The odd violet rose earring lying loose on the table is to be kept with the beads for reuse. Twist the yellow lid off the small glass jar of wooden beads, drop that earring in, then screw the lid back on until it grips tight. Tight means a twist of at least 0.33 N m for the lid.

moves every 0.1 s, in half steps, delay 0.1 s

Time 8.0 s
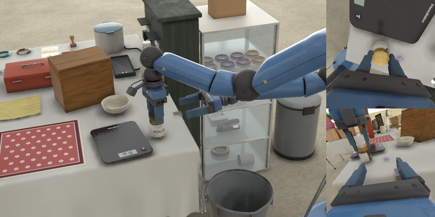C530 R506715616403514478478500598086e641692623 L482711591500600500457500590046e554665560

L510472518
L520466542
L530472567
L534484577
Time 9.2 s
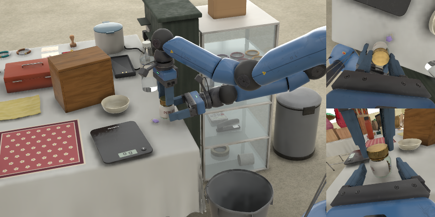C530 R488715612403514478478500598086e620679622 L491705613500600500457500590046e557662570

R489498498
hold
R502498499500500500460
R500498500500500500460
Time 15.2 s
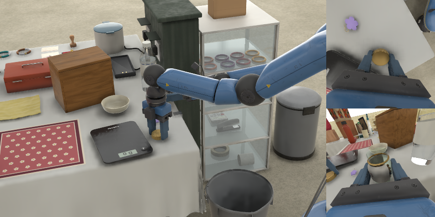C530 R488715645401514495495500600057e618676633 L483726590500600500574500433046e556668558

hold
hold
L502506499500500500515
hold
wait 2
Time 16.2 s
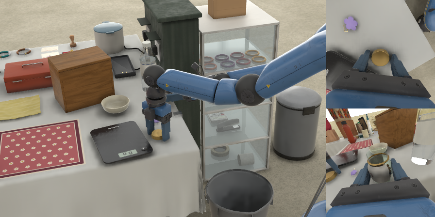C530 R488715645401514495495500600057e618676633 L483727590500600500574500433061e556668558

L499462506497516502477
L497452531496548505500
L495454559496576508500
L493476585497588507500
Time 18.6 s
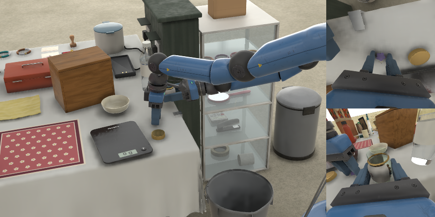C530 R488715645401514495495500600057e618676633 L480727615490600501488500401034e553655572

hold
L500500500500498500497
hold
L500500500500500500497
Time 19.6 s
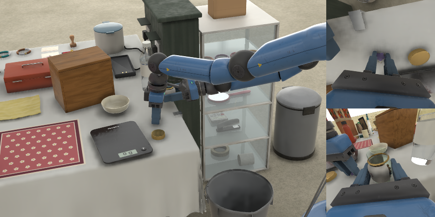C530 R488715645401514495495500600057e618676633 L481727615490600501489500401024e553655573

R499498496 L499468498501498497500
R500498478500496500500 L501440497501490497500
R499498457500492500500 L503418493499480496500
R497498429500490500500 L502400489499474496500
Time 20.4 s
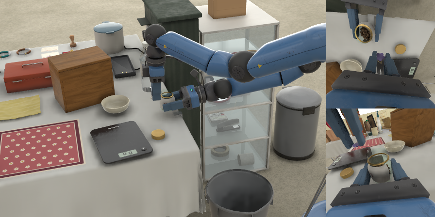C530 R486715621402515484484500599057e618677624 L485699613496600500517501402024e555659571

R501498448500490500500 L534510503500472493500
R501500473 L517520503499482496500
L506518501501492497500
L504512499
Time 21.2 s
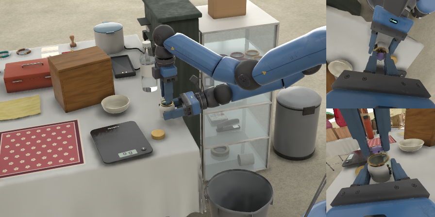C530 R486715611403515478478500598057e617677622 L492701613500600500535500406024e557662571

L500498500500500500512
hold
hold
hold
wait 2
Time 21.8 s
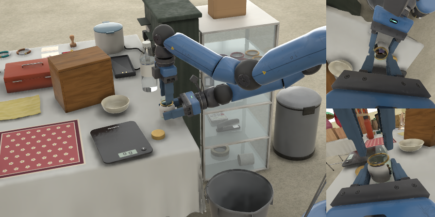C530 R486715611403515478478500598057e617677622 L492701613500600500535500406036e557662571

L499498498500498500528
L495484486500492500500
L487472467500486500500
L473484433500472500500
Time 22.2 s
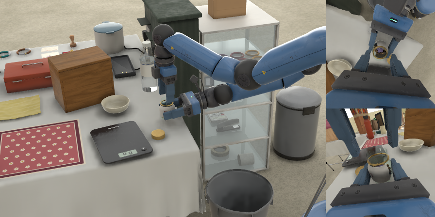C530 R486715611403515478478500598057e617677622 L491700612500600500538500407064e557661570

L463510404500460500500
L466552412500456500500
L476584437500456500500
L489584466500466500500
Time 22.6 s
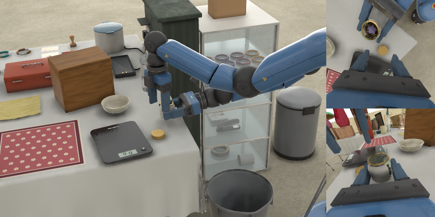C530 R486715611403515478478500598057e617677622 L484703595500600500561500421064e554664561

L496562491498480501500
L500532500499492503500
R502498499 L501508502501498502500
hold
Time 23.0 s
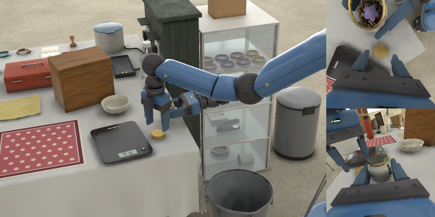C530 R486715612403515478478500598057e617677622 L483717590500600500574500433064e556668558

hold
hold
hold
hold
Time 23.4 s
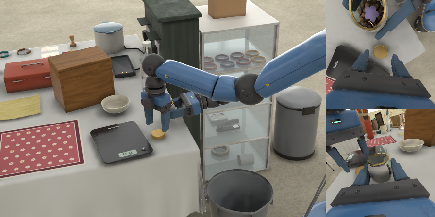C530 R486715611403515478478500598057e617677622 L483717590500600500574500433064e556667558

hold
hold
hold
hold
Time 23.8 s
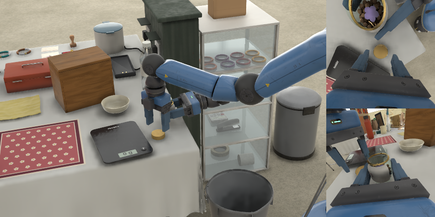C530 R486715611403515478478500598057e617677622 L483717590500600500574500433064e556667558

hold
L502520499
L502540499
L500542500
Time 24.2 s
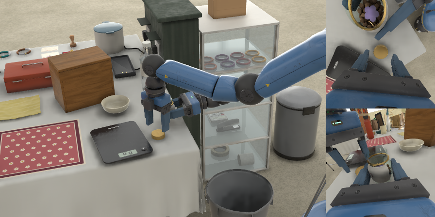C530 R486715611403515478478500598057e617677622 L483720590500600500574500433064e556668558

L500530500
L500514500
hold
hold
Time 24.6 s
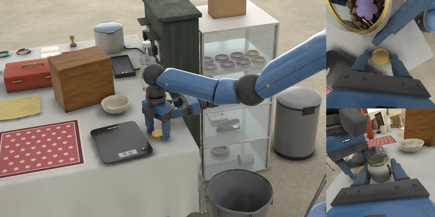C530 R486715611403515478478500598057e617677622 L483726590500600500574500433064e556668558

L502500499500500500469
hold
hold
L500498500
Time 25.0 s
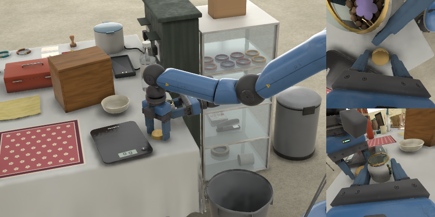C530 R486715611403515478478500598057e617677622 L483726590500600500574500433064e556668558

hold
hold
hold
hold
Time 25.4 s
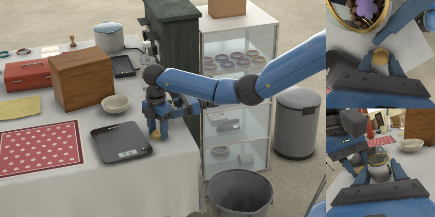C530 R486715611403515478478500598057e617677622 L483726590500600500574500433046e556668558

hold
hold
hold
hold
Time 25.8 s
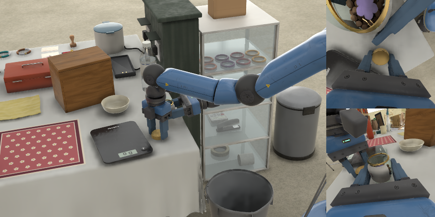C530 R486715611403515478478500598057e617677622 L483726590500600500574500433046e556668558

hold
L501478502500488500500
L501454502500472500500
L503426505500450500500
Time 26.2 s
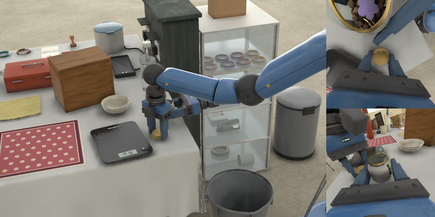C530 R486715611403515478478500598057e617677622 L483723590500600500579500438046e556668558

L506404513500432500500
L512398531500426500500
L518408551499426498500
L528442573499426498500
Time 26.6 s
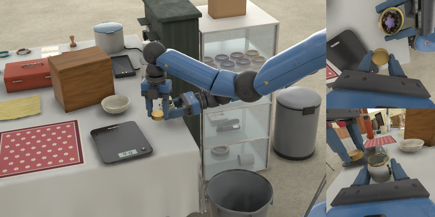C530 R486715611403515478478500598057e617677622 L485702595500600500599500485046e554663563

L533478587500430500500
L526504569500452500500
L515514543500476500500
L508510519
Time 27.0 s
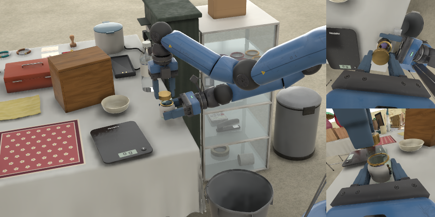C530 R486715611403515478478500598057e617677622 L491698611500600499596500528046e556660571

hold
L500500500
hold
hold
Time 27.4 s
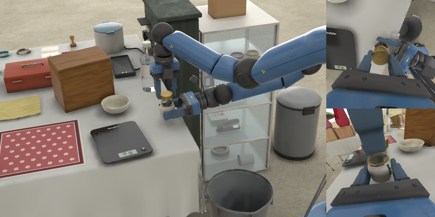C530 R486715611403515478478500598057e617677622 L491699613500600500596500529046e556660571

hold
hold
hold
hold
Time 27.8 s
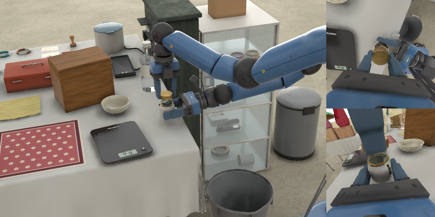C530 R486715611403515478478500598057e617677622 L491699613500600500596500529046e556660571

hold
hold
hold
hold
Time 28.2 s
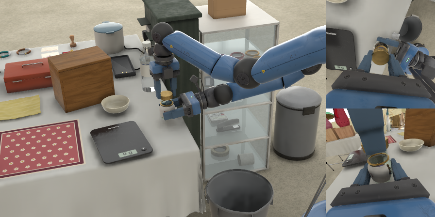C530 R486715611403515478478500598057e617677622 L491699613500600500596500529046e556660571

hold
hold
hold
hold
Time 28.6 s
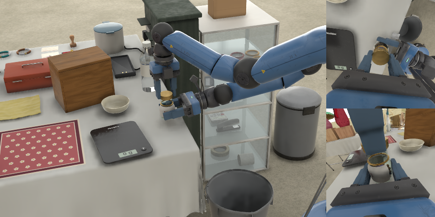C530 R486715611403515478478500598057e617677622 L491699613500600500596500529046e556660571

L503506501500494500500
L503510501500488500500
L500508500500482500500
L497504499500478500500
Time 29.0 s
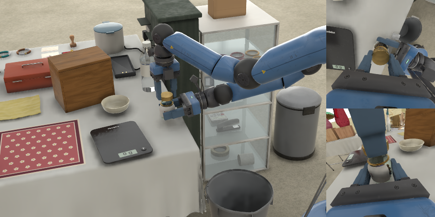C530 R486715611403515478478500598057e617677622 L491701613500600500594500535046e557661571

L501500497500478500500
L502498496501478502500
L505500497501478502500
L506500501500478500500
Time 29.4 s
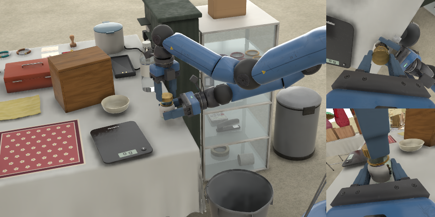C530 R486715611403515478478500598057e617677622 L491701612500600500586500551046e557662570

L502500503499478498500
L499502506500480500500
L499508503500488500500
L501514497500496500500
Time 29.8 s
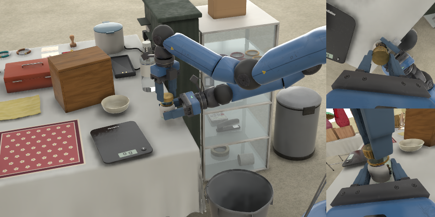C530 R486715611403515478478500598057e617677622 L491702613500600500578500563046e557661571

L501510497
hold
R500496500499500503500
hold
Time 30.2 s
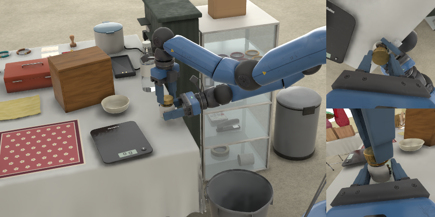C530 R486715611403515478478500598057e617676622 L491704613500600500576500565046e557662571

hold
hold
R502496499
hold
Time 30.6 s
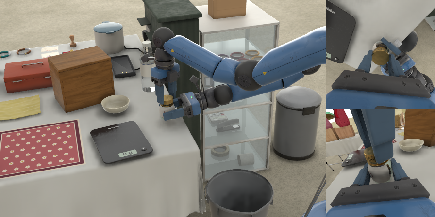C530 R486715611403514478478500598057e617676622 L491704613499600500576501564046e557662571

L502500499502504499500
L500500500502522499500
L500500500500544500500
L500500500500570500500
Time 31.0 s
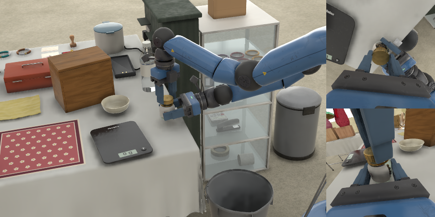C530 R486715611403515479478500598057e617676622 L491704613500600500584500555046e557662571

L500500500500590500500
L500500500500600500500
L500500500500606500500
L500500500500608500500
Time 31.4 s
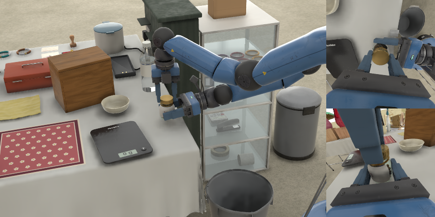C530 R486715611403514478478500598057e617676622 L491704613500600500599500488046e557662571

L500500500500608500500
L500500500500606500500
L500500500502608499500
L500500500502608499500
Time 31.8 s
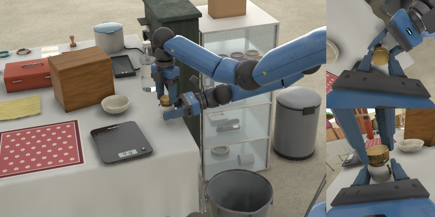C530 R486715611403514478478500598057e617676622 L491704613500600500566500425046e557662571

L500500500500608500500
L500500500500608500500
L500500500500606500500
L500500500502606499500
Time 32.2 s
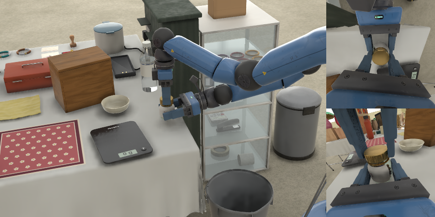C530 R486715611403514479478500598057e617676622 L491704612500600499479499402046e557662571

L501500502502608499500
L501498502500608500500
L501498502500608500500
L501500502502608499500
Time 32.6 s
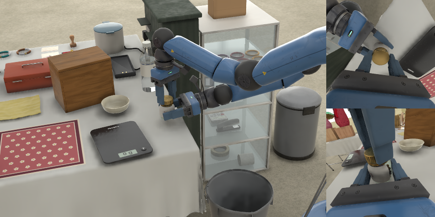C530 R486715611403514479478500598057e617676622 L491704612500600499414499449046e557662571

L501500502502608499500
L500498500502608499500
L501498502502604499500
L501498502502594499500
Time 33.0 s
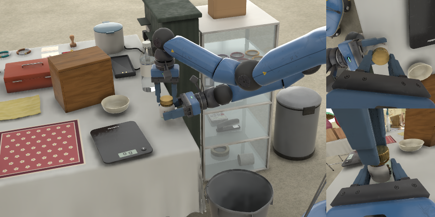C530 R486715611403514479478500598057e617676622 L491704612500600499402500520046e557662571

L501498502502582499500
L501498502502564499500
L501498502502550499500
L501498502502536499500
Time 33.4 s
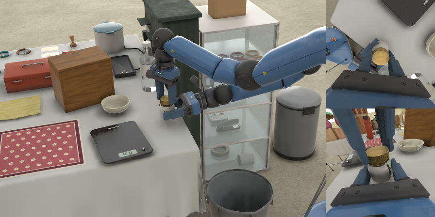C530 R486715611403514479479500598057e617676622 L491704613500600499435500576046e557662571

L501498502502524499500
L502500499502522499500
hold
hold
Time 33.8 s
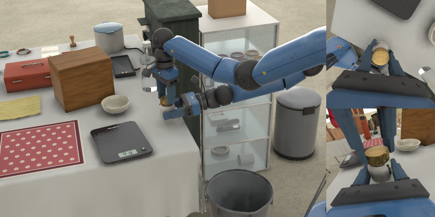C530 R486715612402515484484500599057e619678621 L492704613501600500444500583046e557662570

hold
hold
hold
hold
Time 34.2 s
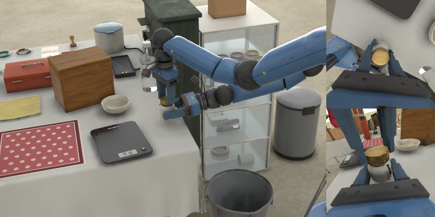C530 R486715612402515484484500599057e619678621 L492704613501600500444500583046e557662570

hold
hold
hold
hold
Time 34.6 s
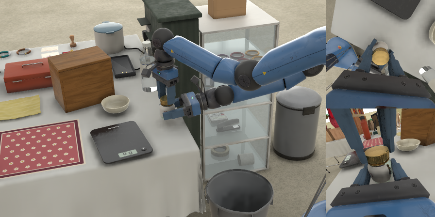C530 R486715612402515484484500599057e619678621 L492704613501600500444500583046e557662570

hold
hold
hold
R499498496499486503529
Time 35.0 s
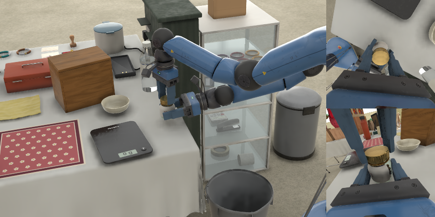C530 R486715612402515484484500599057e619678621 L492704613501600500444500583046e557662570

hold
hold
hold
hold
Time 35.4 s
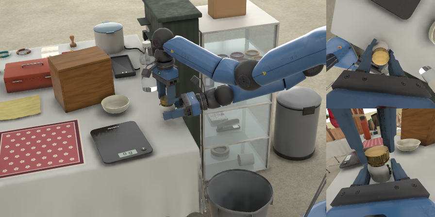C530 R486715612402515484483500599060e618678621 L492704613501600500444500583046e557662570

hold
hold
hold
R503500501
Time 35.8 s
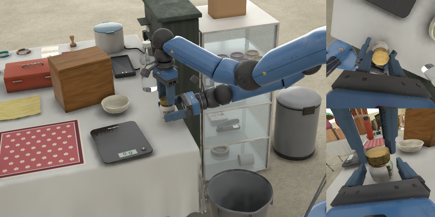C530 R486715611403514479478500598086e617676622 L491704613500600500449500586046e557662570

R518500505
R537500508 L499496498
R557498512 L495496486500498500500
R570496517 L491498472
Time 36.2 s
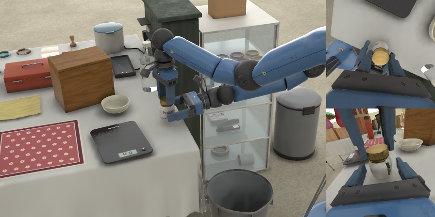C530 R490715612403514478478500597086e623681623 L491704612500600500449500586046e557662570

R569498515 L480500450500496500500
R554498511 L466502426498494501500
R533498506 L463512421498494501500
L469524434500494500500
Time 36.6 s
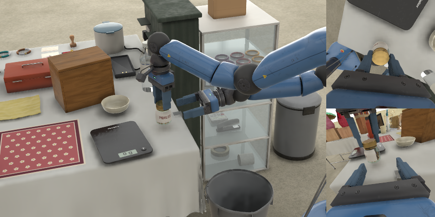C530 R505715616403514478478500598086e641692623 L485705599500600500446500584046e554664563

L482528456500496500500
L492524478
L498514494
hold
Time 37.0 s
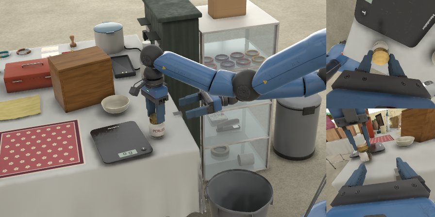C530 R506715616403514478478500598086e641692623 L482711591500600500444500583046e554665559

hold
hold
hold
hold
